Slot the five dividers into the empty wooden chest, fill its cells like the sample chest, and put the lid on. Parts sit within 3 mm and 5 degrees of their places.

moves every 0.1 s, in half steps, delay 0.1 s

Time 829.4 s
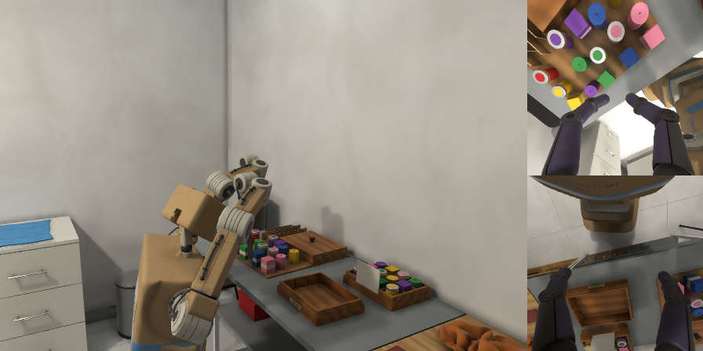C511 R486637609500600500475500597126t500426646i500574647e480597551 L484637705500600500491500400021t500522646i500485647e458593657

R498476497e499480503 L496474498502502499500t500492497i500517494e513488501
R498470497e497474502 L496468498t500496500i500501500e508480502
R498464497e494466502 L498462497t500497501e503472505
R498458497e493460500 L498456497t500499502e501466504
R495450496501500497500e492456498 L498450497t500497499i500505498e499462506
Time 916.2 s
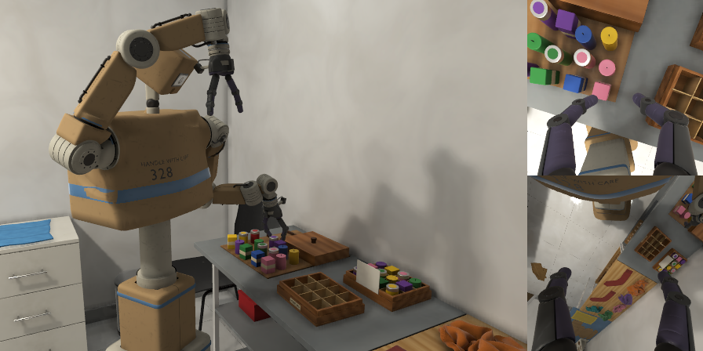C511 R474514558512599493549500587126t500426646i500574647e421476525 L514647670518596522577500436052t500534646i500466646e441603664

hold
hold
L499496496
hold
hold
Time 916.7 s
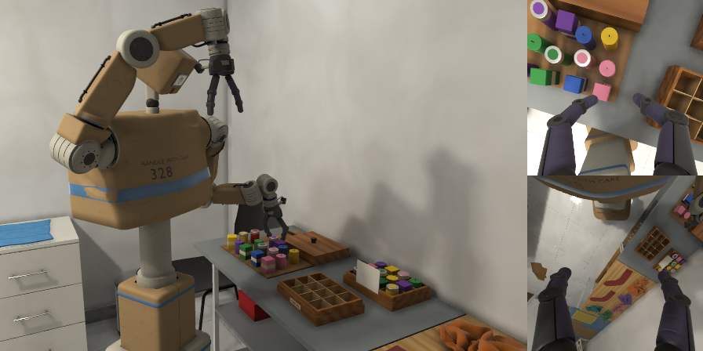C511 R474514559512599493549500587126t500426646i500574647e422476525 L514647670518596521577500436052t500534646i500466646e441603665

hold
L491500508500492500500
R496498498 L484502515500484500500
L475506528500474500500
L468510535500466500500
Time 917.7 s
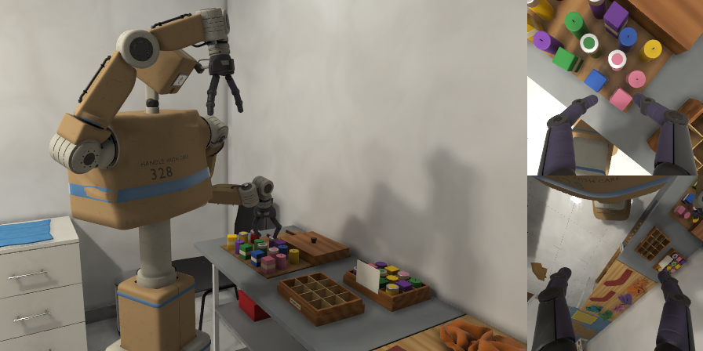C511 R474514559512599493549500587126t500426646i500574647e422476525 L504652683508596527596500473052t500534646i500466646e437602665

L467510541501460502500
L466510539501462502500
L466512539500462500500
L464512540502462499500
L467510541502462499500
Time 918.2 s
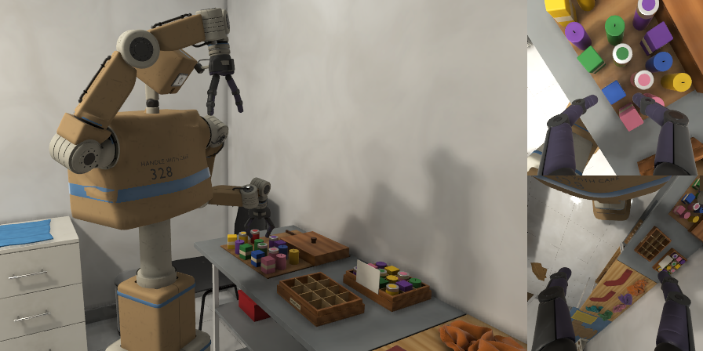C511 R474514559512599493549500587126t500426646i500574647e422476525 L495656694498596527600500508052t500534646i500466646e436602664

L467510544501462502500
L467512541501462502500
L469514540500462500500
L467518541502462499500
L468520538502462499500
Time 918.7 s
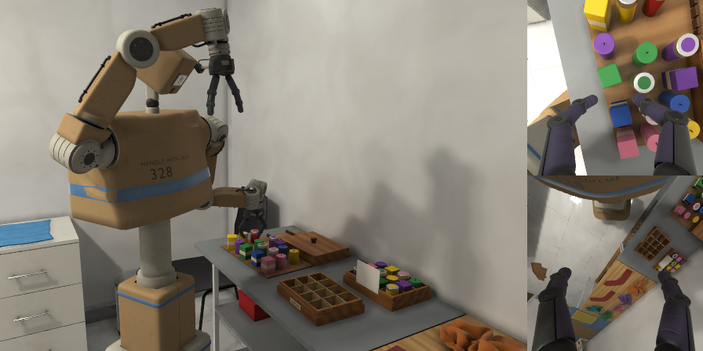C511 R474514559512599493549500587126t500426646i500574647e422476525 L487660705489596524591500542052t500534646i500466646e439604662

L472524533501464502500
L479526523501470502500
L487526513500480500500
L493520504502490499500
L497514499
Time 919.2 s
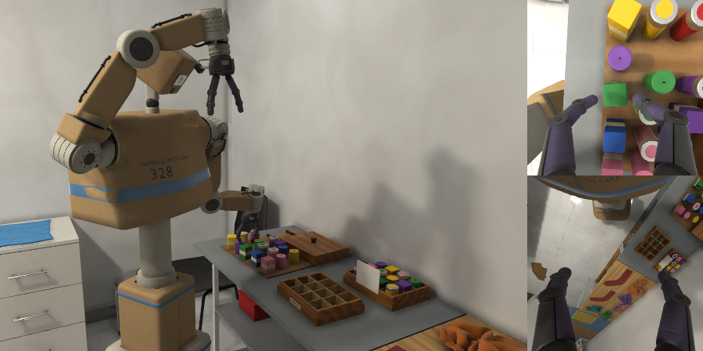C511 R474514559512599493549500587126t500426646i500574647e422476525 L482667712483596521577500563052t500534646i500466646e447606658

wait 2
L497496499
hold
L497498499
L497510499
L497522499
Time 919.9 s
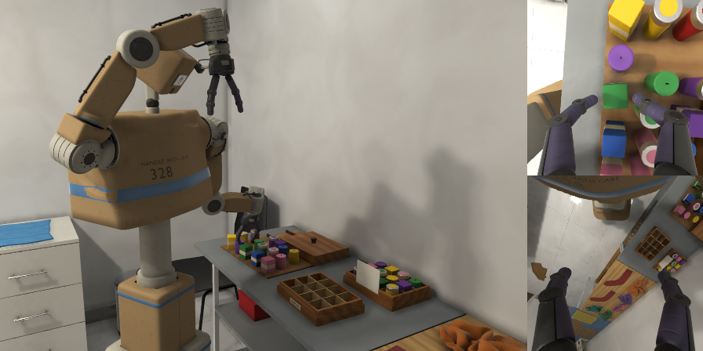C511 R474514559512599493549500587126t500426646i500574647e422476525 L482668711483596521577500564052t500534646i500466646e449607656

L499526498
L499524498
L497512499
L497502499
hold
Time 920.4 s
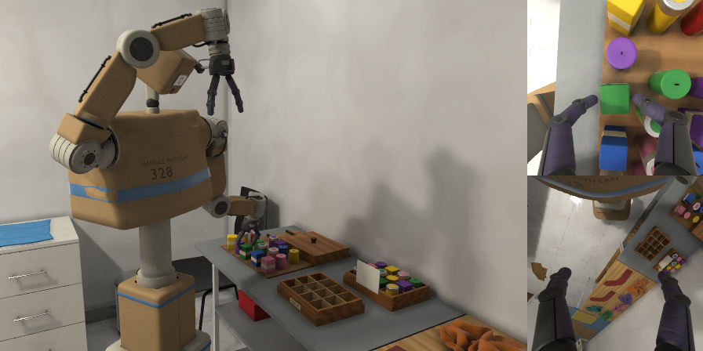C511 R474514559512599493549500587126t500426646i500574647e422476525 L482675711483596521577500564052t500534646i500466646e454609651

hold
Lt500495500i500505500
hold
hold
Lt500496500i500505500
Lt500496500i500505500
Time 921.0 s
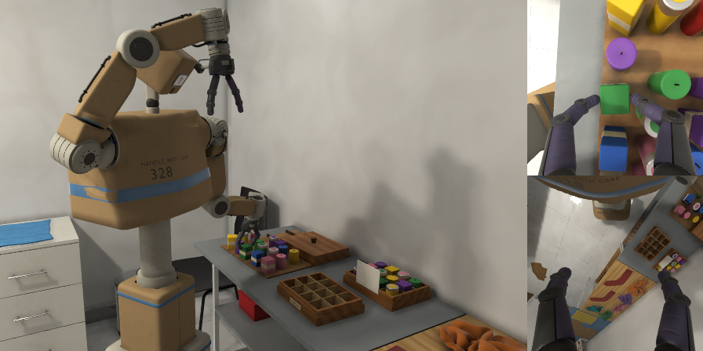C511 R474514559512599493549500587126t500426646i500574647e422476525 L482675711483596521577500564042t500530646i500471646e454609651

Lt500500501i500501500
Lt500492498i500512497
Lt500484495i500524492
L497494499t500478492i500532487
L497472499
L498446501t500478492i500532487
L498418501
L501404497500502500500
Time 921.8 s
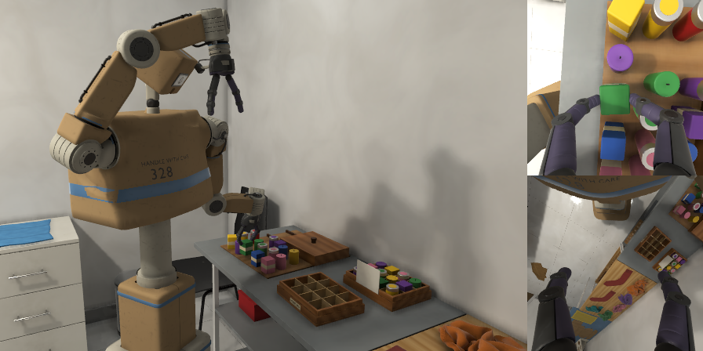C511 R474514559512599493549500587126t500426646i500574647e422476525 L482668712483596522577499564038t500527645i500473646e450608655

L513420480498514501500
L528444460497526499500
L546468443497534499500
L556482432498538501500
L562490428498542501500
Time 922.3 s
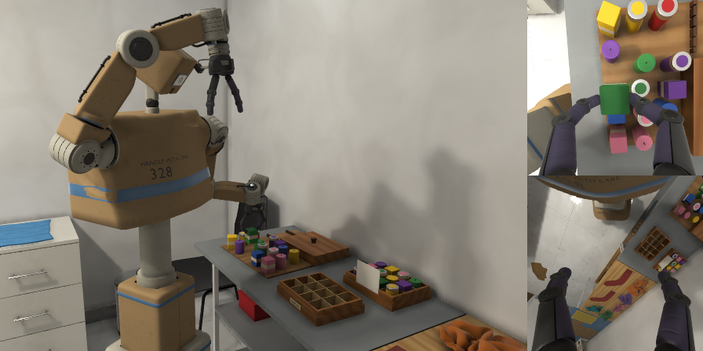C511 R474514559512599493549500587126t500426646i500574647e422476525 L490653704487596525588500548038t500527645i500473646e439598672

L562494428497542499500
L561496429499540498500
L562494428499540498500
L562494428499542498500
L564496429499540498500
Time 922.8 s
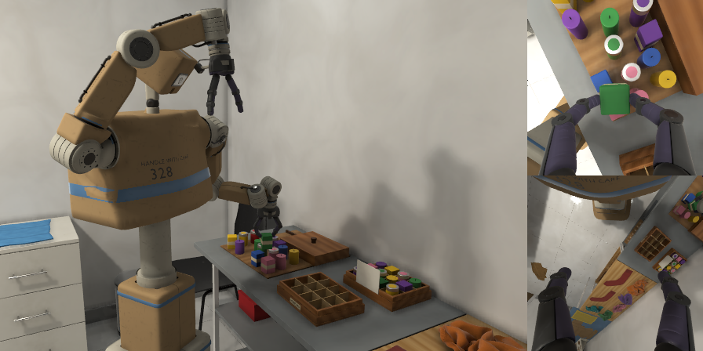C511 R474514559512599493549500587126t500426646i500574647e422476525 L506652685496596528599500513038t500527645i500473646e446598675

L564496429499540498500
L561496429497540499500
L561494429497542499500
L561494429499542498500
L562496430499540498500
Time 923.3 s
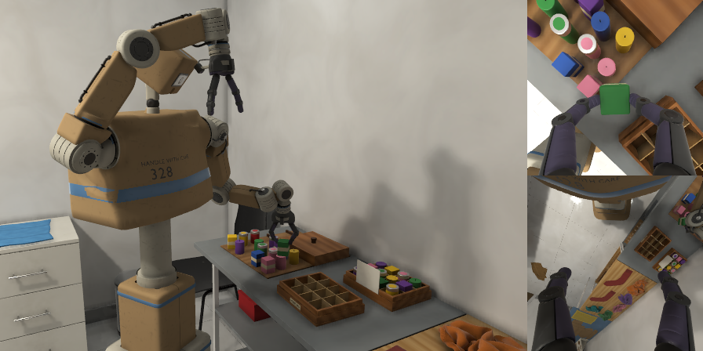C511 R474514559512599493549500587126t500426646i500574647e422476525 L523652667506596527597501476038t500527645i500473646e459601671

L562496430499540498500
L559496430499540498500
L559494430499540498500
L560494431497540499500
L562496430497542499500
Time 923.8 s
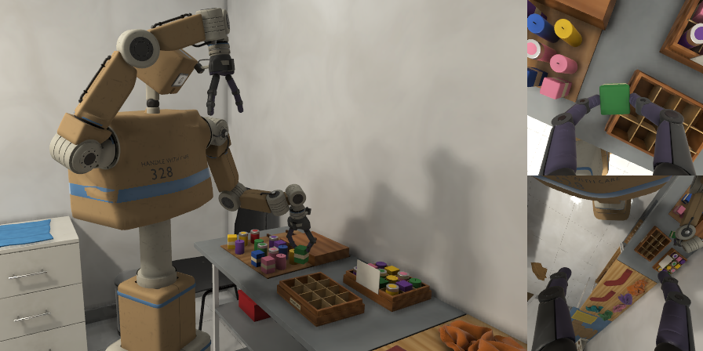C511 R474514559512599493549500587126t500426646i500574647e422476525 L540652649515596523582501443038t500527645i500473646e470604660

L562496430499542498500
L562498430501540497500
L560504431499540498500
L555514435499538498500
L538526456499528498500
